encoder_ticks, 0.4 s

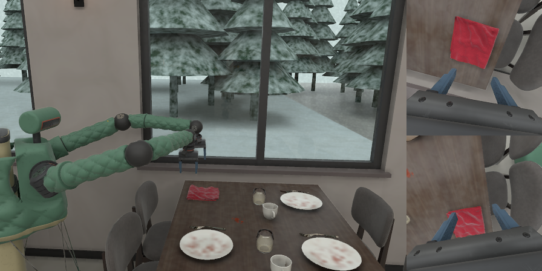R joints 124 49 -120 95 111 -85 -17, 814 -336 222, 0 0 -100, -84 55 0, 80. L joints 112 -4 -116 47 124 -82 -78, 978 -168 233, 6 -4 -100, -84 54 -7, 80. Torso joints 472. Camera -31 -1874 843, 51 83 -23, 85 -52 1
3457,2601,686,3133,3311,1082,1857,80,3324,2005,730,2580,3455,1113,1155,80,472

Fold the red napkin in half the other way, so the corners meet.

done
